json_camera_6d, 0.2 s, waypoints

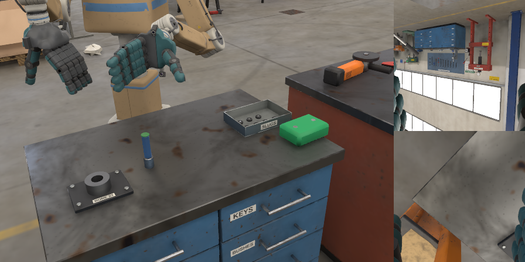R -451 -163 1161, 5 87 49, 95 10 -29, 156, tips 0 -96 181, 43 93 184, 14 93 184, -14 93 184, -43 93 184. L -141 -161 1044, -13 70 -71, 99 5 -14, 156, tips 0 97 180, 43 -93 183, 14 -93 183, -14 -93 183, -43 -93 183. Camera 1514, -6 -87 -49
{"right": {"position": [-0.451, -0.163, 1.161], "rotation": [0.303, -0.481, 0.823, 0.952, 0.104, -0.289], "gripper": 0.156, "thumb": [0.000, -0.096, 0.181], "index": [0.043, 0.093, 0.184], "middle": [0.014, 0.093, 0.184], "ring": [-0.014, 0.093, 0.184], "little": [-0.043, 0.093, 0.184]}, "left": {"position": [-0.141, -0.161, 1.044], "rotation": [0.060, 0.716, 0.696, 0.989, 0.049, -0.136], "gripper": 0.156, "thumb": [0.000, 0.097, 0.180], "index": [0.043, -0.093, 0.183], "middle": [0.014, -0.093, 0.183], "ring": [-0.014, -0.093, 0.183], "little": [-0.043, -0.093, 0.183]}}

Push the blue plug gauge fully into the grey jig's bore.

{"right": {"position": [-0.451, -0.163, 1.162], "rotation": [0.303, -0.482, 0.822, 0.952, 0.104, -0.289], "gripper": 0.156, "thumb": [0.000, -0.096, 0.181], "index": [0.043, 0.093, 0.184], "middle": [0.014, 0.093, 0.184], "ring": [-0.014, 0.093, 0.184], "little": [-0.043, 0.093, 0.184]}, "left": {"position": [-0.146, -0.146, 1.043], "rotation": [-0.004, 0.597, 0.802, 0.997, 0.067, -0.045], "gripper": 0.156, "thumb": [0.000, 0.097, 0.180], "index": [0.043, -0.093, 0.183], "middle": [0.014, -0.093, 0.183], "ring": [-0.014, -0.093, 0.183], "little": [-0.043, -0.093, 0.183]}}
